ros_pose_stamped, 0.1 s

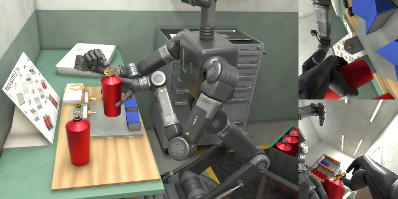R 467 9 294, -34 91 -24, -8 22 97, 8, tips 15 30 124, 16 62 125, 6 44 74, -10 40 66, -21 39 60. L 444 52 159, 81 47 -35, -50 87 0, 70, tips 16 0 125, 21 -86 126, 5 -85 125, -12 -86 122, -27 -99 105. Base. Camera 554 1194 762, -21 -86 -46, -98 21 5
right_pose: {position: {x: 0.4673, y: 0.0094, z: 0.2942}, orientation: {x: 0.141, y: -0.774, z: -0.607, w: 0.110}}
right_gripper: {position: 0.0078}
right_thumb: {thumb_x: 0.0154, thumb_y: 0.0301, thumb_z: 0.1244}
right_index: {index_x: 0.0156, index_y: 0.0624, index_z: 0.1251}
right_middle: {middle_x: 0.0060, middle_y: 0.0435, middle_z: 0.0745}
right_ring: {ring_x: -0.0098, ring_y: 0.0403, ring_z: 0.0661}
right_little: {little_x: -0.0213, little_y: 0.0390, little_z: 0.0600}
left_pose: {position: {x: 0.4442, y: 0.0523, z: 0.1587}, orientation: {x: -0.211, y: 0.794, z: 0.147, w: 0.551}}
left_gripper: {position: 0.0704}
left_thumb: {thumb_x: 0.0158, thumb_y: -0.0002, thumb_z: 0.1248}
left_index: {index_x: 0.0210, index_y: -0.0856, index_z: 0.1256}
left_middle: {middle_x: 0.0045, middle_y: -0.0855, middle_z: 0.1255}
left_ring: {ring_x: -0.0123, ring_y: -0.0858, ring_z: 0.1219}
left_little: {little_x: -0.0269, little_y: -0.0990, little_z: 0.1050}
base: {forward: 0.0000, left: 0.0000, turn_left: 0.000}

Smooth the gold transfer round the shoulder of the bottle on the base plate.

right_pose: {position: {x: 0.4654, y: 0.0171, z: 0.2940}, orientation: {x: 0.142, y: -0.774, z: -0.607, w: 0.111}}
right_gripper: {position: 0.0083}
right_thumb: {thumb_x: 0.0154, thumb_y: 0.0302, thumb_z: 0.1244}
right_index: {index_x: 0.0156, index_y: 0.0638, index_z: 0.1249}
right_middle: {middle_x: 0.0058, middle_y: 0.0434, middle_z: 0.0749}
right_ring: {ring_x: -0.0094, ring_y: 0.0399, ring_z: 0.0661}
right_little: {little_x: -0.0209, little_y: 0.0397, little_z: 0.0594}
left_pose: {position: {x: 0.4438, y: 0.0521, z: 0.1599}, orientation: {x: -0.211, y: 0.794, z: 0.147, w: 0.551}}
left_gripper: {position: 0.0556}
left_thumb: {thumb_x: 0.0120, thumb_y: -0.0572, thumb_z: 0.1128}
left_index: {index_x: 0.0207, index_y: -0.0543, index_z: 0.1196}
left_middle: {middle_x: 0.0048, middle_y: -0.0682, middle_z: 0.1222}
left_ring: {ring_x: -0.0115, ring_y: -0.0763, ring_z: 0.1214}
left_little: {little_x: -0.0273, little_y: -0.0994, little_z: 0.1049}
